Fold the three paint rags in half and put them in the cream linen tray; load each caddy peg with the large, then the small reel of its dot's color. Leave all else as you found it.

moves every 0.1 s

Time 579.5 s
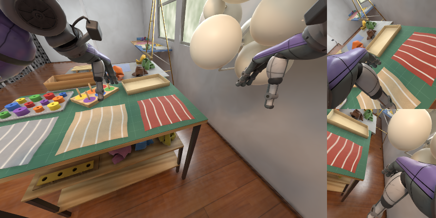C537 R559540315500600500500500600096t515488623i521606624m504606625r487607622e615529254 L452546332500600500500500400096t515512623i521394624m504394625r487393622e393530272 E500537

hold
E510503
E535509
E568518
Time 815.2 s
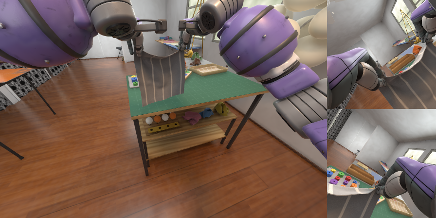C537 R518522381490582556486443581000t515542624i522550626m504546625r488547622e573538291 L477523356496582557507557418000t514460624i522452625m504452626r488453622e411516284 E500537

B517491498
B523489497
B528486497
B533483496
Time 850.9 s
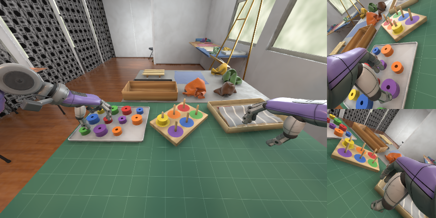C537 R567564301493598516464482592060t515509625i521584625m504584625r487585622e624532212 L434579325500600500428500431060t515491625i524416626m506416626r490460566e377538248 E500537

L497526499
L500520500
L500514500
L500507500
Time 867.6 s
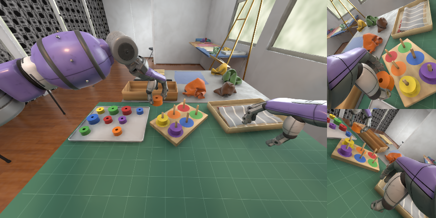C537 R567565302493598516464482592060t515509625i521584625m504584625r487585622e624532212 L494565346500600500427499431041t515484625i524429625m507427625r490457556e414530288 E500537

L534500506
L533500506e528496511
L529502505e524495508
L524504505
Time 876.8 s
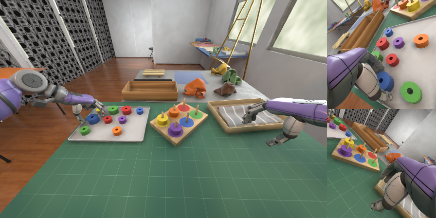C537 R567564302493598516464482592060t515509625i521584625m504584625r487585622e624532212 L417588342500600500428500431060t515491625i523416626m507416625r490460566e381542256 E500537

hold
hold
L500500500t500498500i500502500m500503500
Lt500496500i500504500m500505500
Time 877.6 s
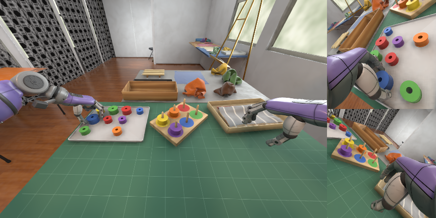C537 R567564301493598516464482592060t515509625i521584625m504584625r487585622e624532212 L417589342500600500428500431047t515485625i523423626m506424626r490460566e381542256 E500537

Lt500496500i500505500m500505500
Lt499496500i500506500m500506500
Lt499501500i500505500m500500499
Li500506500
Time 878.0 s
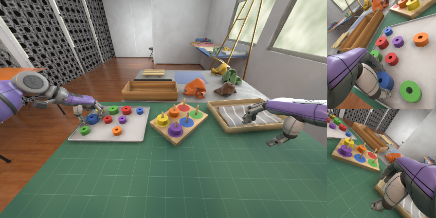C537 R567564301493598516464482592060t515509625i521584625m504584625r487585622e624532212 L417589342500600500428500431043t515486625i523428626m507426625r490460566e381542256 E500537

Lt500495499i500502499m500503499
Lt501488498i500503499m500506499r500499498
Lt502482497i499505498m500508498r500500497
Li499507498m499508498
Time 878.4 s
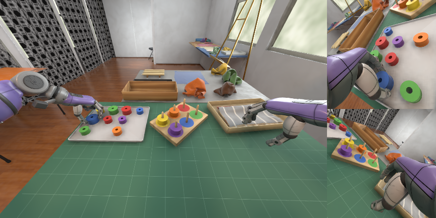C537 R567564301493598516464482592060t515509625i521584625m504584625r487585622e624532212 L417589342500600500428500431041t515483624i524429625m507427625r490460564e381542256 E500537

Lm499509498r500500497
Lr500500497
hold
Lt500485498r500500497
hold
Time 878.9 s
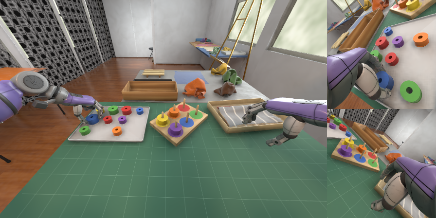C537 R567564301493598516464482592060t515509625i521584625m504584625r487585622e624532212 L417589342500600500428500431040t516483624i523429625m506427625r490460560e381542256 E500537

L500499500
L500495500t500484497i500506499r500499498
L500489500
L500482500
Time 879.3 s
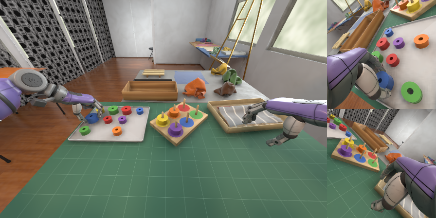C537 R567564301493598516464482592060t515509625i521584625m504584625r487585622e624532212 L417587342500600500428500431040t516483624i524429625m506427625r490459558e381541256 E500537

L501476500r500499499
L505470500
L511468499
L517471499t499485498r499499499
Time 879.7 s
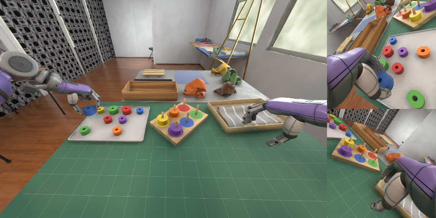C537 R567564301493598516464482592060t515509625i521584625m504584625r487585622e624532212 L419574342500600500428500431040t516483624i524429625m506427625r490458556e381538257 E500537

L522477499
L528482499
L534486498e506492509
L534493498e507493511
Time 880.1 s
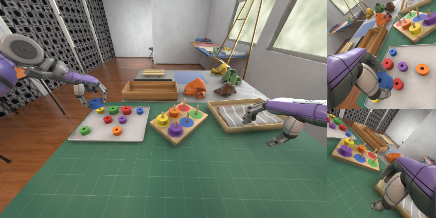C537 R567565302493598516464482592060t515509625i521584625m504584625r487585622e624532212 L431566342500600500428500431040t515483624i524430625m506427625r489457556e384535261 E500537

L534497498e508496512
L534500498e507499510
L535500498e509498512
L534501497e510498513
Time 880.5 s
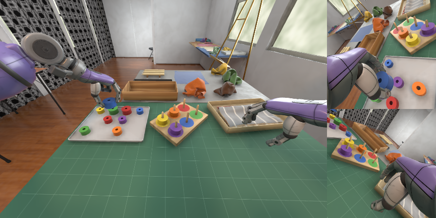C537 R567565302493598516464482592060t515509625i521584625m504584625r487585622e624532212 L446565341500600500428500431040t515483624i524430625m506427625r489457556e387534266 E500537

L535500498
L534500498
L536499498
L536500498
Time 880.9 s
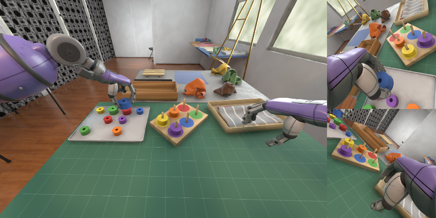C537 R567565302493598516464482592060t515509625i521584625m504584625r487585622e624532212 L462565340500600500428500431040t515483624i524430625m506427625r489457556e393533272 E500537

L536500498t501484497i499506499m501509497
L535500498e518494516
L536500498
L535500497
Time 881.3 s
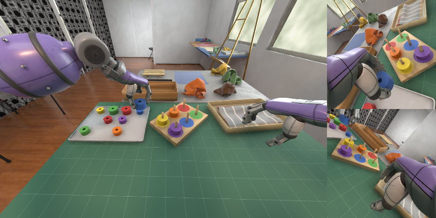C537 R567565302493598516464482592060t515509625i521584625m504584625r487585622e624532212 L478565339500600500428500431040t515483624i524429625m507427625r489457556e401532280 E500537

L535500498
L535500498
L535500498e523495514
L534500498e524493513
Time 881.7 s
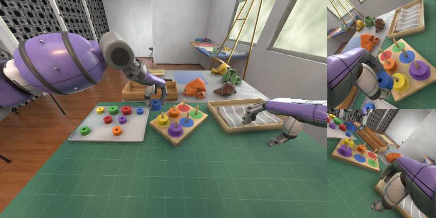C537 R567565302493598516464482592060t515509625i521584625m504584625r487585622e624532212 L493565338500600500428500431040t515483624i524429625m507427625r489457556e411530286 E500537

L535500497
L535500498
L534500498
L534500498t502485498i498506499m499509497
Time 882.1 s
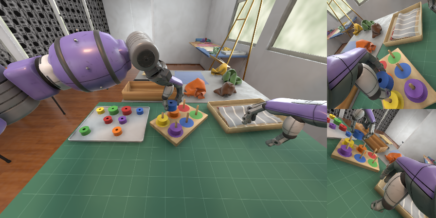C537 R567565302493598516464482592060t515509625i521584625m504584625r487585622e624532212 L508566337500600500428500431040t515483624i524429625m507427625r489457556e422529291 E500537

L534500498
L529502498e525497507
L524504498e521496505
L518505499
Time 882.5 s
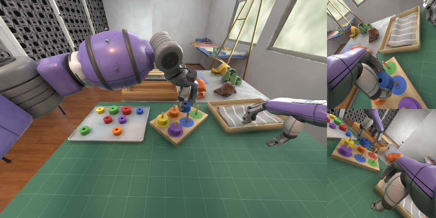C537 R566565301493598516464482592060t515509625i521584625m504584625r487585622e624532212 L520566336499600500428500431040t516484625i523429625m506428625r489457556e433527295 E500537

L513505499
L506504499
Lt499484497
hold
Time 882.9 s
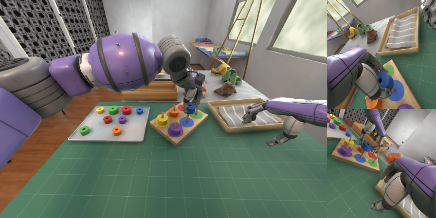C537 R567564302493598516464482592060t515509625i521584625m504584625r487585622e624532212 L525568335500600500428500431040t516484625i523429625m506428625r489457556e436528295 E500537

hold
hold
L500502501
L499504501499501500500
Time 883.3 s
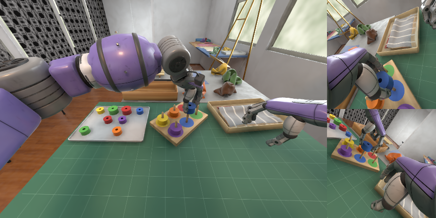C537 R567564302493598516464482592060t515509625i521584625m504584625r487585622e624532212 L525568335500600500428500431040t516483624i523429625m506427625r489457556e436528295 E500537

L499505501
L500505501
L500506500
L500506500
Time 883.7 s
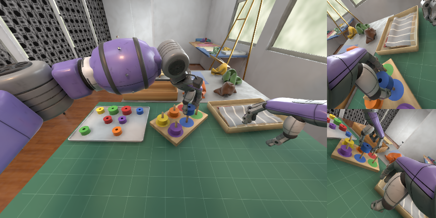C537 R567564301493598516464482592060t515509625i521584625m504584625r487585622e624532212 L525570336500600499427500432040t516483624i523429625m506427625r489457556e436530295 E500537

L499505500
L500505500
L500506500
L500506500
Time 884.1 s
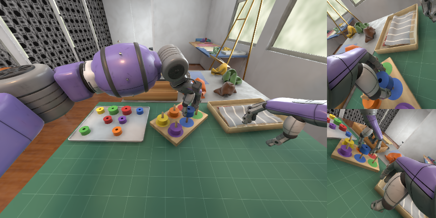C537 R567564301493598516464482592060t515509625i521584625m504584625r487585622e624532212 L525573336500600499427499432040t516483624i523429625m506427625r489457556e436531295 E500537

L500505500
L500505500
L500506499t499485498i500506499m500509497
L500506499
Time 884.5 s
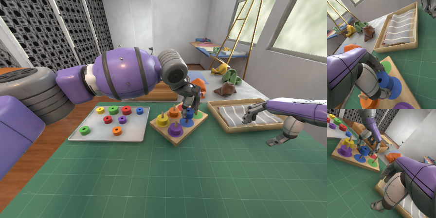C537 R567564301493598516464482592060t515509625i521584625m504584625r487585622e624532212 L525575336500600500427500432040t515483624i523429625m506427625r489457556e436533295 E500537

L500506500
L500506500
L500505500
L500505500
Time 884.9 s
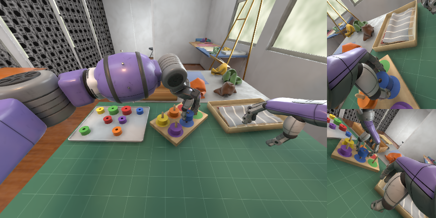C537 R567564301493598516464482592060t515509625i521584625m504584625r487585622e624532212 L525578336500600499427500432040t515484625i524430625m506427625r489457556e436534295 E500537

L500506500
L500506500
L500506500
L500506500
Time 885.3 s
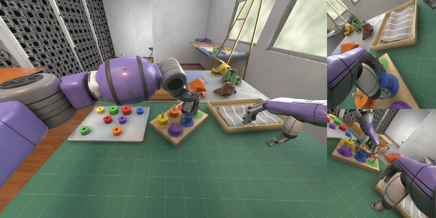C537 R567564301493598516464482592060t515509625i521584625m504584625r487585622e624532212 L525580336500600499427499432040t515484625i524430625m506428625r489457556e436536295 E500537

L500505500
L500505500
L500505500
L500505500
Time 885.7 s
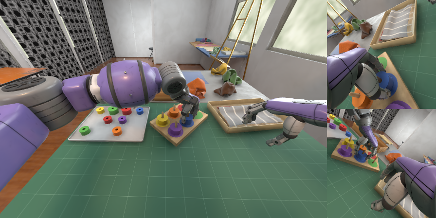C537 R567564302493598516464482592060t515509625i521584625m504584625r487585622e624532212 L525582336500600499427499432040t515484625i524430625m506428625r489457556e435537295 E500537

L500505500
L500504500t501484497
hold
hold
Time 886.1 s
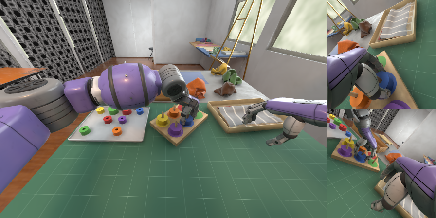C537 R567564301493598516464482592060t515509625i521584625m504584625r487585622e624532212 L525584336500600499427499432040t515484624i524430625m506427625r489457556e435538295 E500537

hold
Lt500491499i499503499m500505498
Lt500499500i500501500m500501500
Lt500501500i500499500m500499500
Lt500501500i500498500m500498500
Lt500502500i500498500m500498500
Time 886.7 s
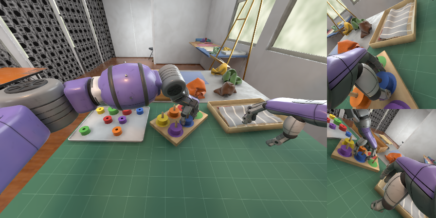C537 R567564301493598516464482592060t515509625i521584625m504584625r487585622e624532212 L525584336500600499427499432044t515486625i524428625m506426625r489457556e435538295 E500537

Lt500502500i500497500m500498500
Lt500507500i500490500m500493500r500501503
Lt500505500i500489500m500491500r501502506
Lt500503500r501502508
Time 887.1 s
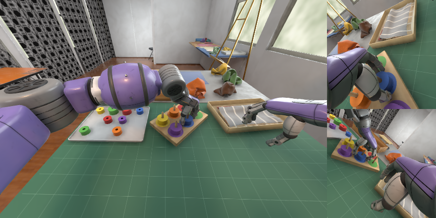C537 R567564302493598516464482592060t515509625i521584625m504584625r487585622e624532212 L525584336500600499427499432057t515491625i524419625m506419625r490458558e435538295 E500537

hold
Lr500501504
hold
Lr500500502
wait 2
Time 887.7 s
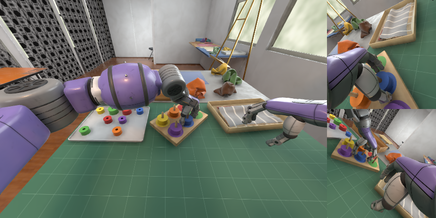C537 R567564302493598516464482592060t515509625i521584625m504584625r487585622e624532212 L525584336500600499427499432060t515491625i524416625m506416625r490460566e435538295 E500537

L500495500e500494500
L500488500e500490500
L500481500501499500500e500489500
L499475500e498488499
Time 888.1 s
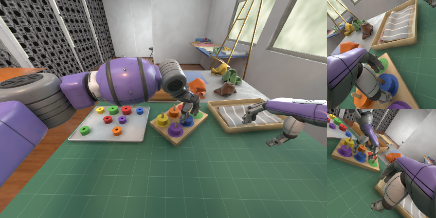C537 R567564301493598516464482592060t515509625i521584625m504584625r487585622e624532212 L525579336500600500427500431060t515491625i524416625m506416625r490460566e435534295 E500537

L495470501e496484498
L489468503
L483478505
L478491507
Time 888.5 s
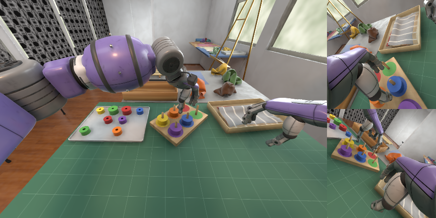C537 R566565302493598516464482592060t515509625i521584625m504584625r487585622e624532212 L520568337500600500428500431060t515491625i524416625m506416625r490460566e432529295 E500537

L472497509
L467498510
L464499511
L463500512e474501490
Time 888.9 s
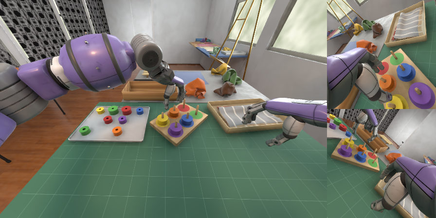C537 R567565302493598516464482592060t515509625i521584625m504584625r487585622e624532212 L506567341500600500428500431060t515491625i524416625m506416625r490460566e422530292 E500537

L463499512
L462499512
L462500512
L464500511
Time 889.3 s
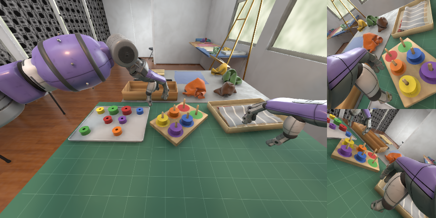C537 R567564302493598516464482592060t515509625i521584625m504584625r487585622e624532212 L490566347500600500428500431060t515491625i524416625m506416625r490460566e413531287 E500537

L465502511
L464504512e484503490
L463505512e485502490
L464506511e486504490
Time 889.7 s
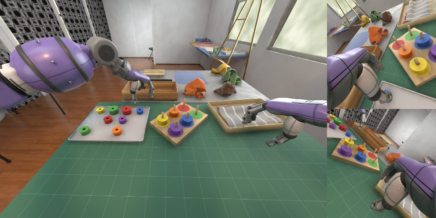C537 R567565302493598516464482592060t515509625i521584625m504584625r487585622e624532212 L476567351500600500428500431060t515491625i524416625m506416625r490460566e405533283 E500537

L464509511500500500500
L467511511
L471511510
L473513508
